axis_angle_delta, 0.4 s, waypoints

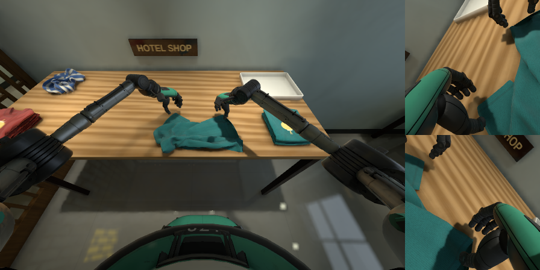R 600 -92 857, 3 2 -100, 90 43 3, 48, tips 15 16 125, 21 78 125, 4 79 126, -13 79 122, -28 80 110. L 626 142 862, 3 -3 -100, -72 69 -4, 48, tips 15 -15 124, 21 -78 125, 4 -79 125, -13 -79 122, -28 -81 109. Base. Head 0 48. Camera 117 0 1323, 60 0 -80, 0 -100 0

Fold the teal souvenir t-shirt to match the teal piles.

right position: -0.2 0.1 -4.0; rotation: 0.68 -0.58 0.44 0.1; gripper: 4.8; thumb: 0.0 0.0 0.0; index: 0.0 0.0 0.0; middle: 0.0 0.0 0.0; ring: 0.0 0.0 0.0; little: 0.0 0.0 0.0
left position: -0.6 0.0 -4.4; rotation: 0.01 0.03 1.00 2.7; gripper: 4.8; thumb: 0.0 0.0 0.0; index: 0.0 0.0 0.0; middle: 0.0 0.0 0.0; ring: 0.0 0.0 0.0; little: 0.0 0.0 0.0
base: 0.0 0.0 0.0
